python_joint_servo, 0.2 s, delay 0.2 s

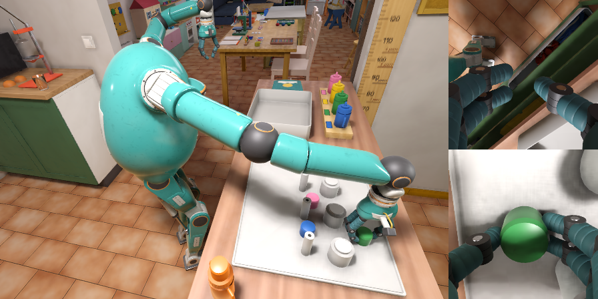R joints 52 78 -49 40 -87 79 -2, 422 -691 855, 0 -1 -100, -90 43 0, 33, tips 0 -25 145, 12 24 147, -12 24 147. L joints 69 94 -32 123 -67 105 57, 333 329 1097, -1 0 -100, 100 8 -1, 19, tips 0 19 145, 12 -17 147, -12 -17 147. Torso joints 475. Base. Camera -46 -928 1475, 25 75 -61, 93 -36 -6
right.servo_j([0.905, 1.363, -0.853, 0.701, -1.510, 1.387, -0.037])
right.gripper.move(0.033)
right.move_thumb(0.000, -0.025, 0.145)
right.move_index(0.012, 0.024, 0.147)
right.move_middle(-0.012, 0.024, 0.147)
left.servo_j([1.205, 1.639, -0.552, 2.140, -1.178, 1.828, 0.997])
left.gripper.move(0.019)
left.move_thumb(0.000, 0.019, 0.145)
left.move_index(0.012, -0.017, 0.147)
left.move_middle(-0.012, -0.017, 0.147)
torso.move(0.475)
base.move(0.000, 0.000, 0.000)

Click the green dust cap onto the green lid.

right.servo_j([0.945, 1.433, -0.846, 0.765, -1.506, 1.459, -0.010])
right.gripper.move(0.017)
right.move_thumb(0.000, 0.001, 0.134)
right.move_index(0.012, 0.002, 0.138)
right.move_middle(-0.012, 0.003, 0.139)
left.gripper.move(0.018)
left.move_middle(-0.012, -0.016, 0.147)
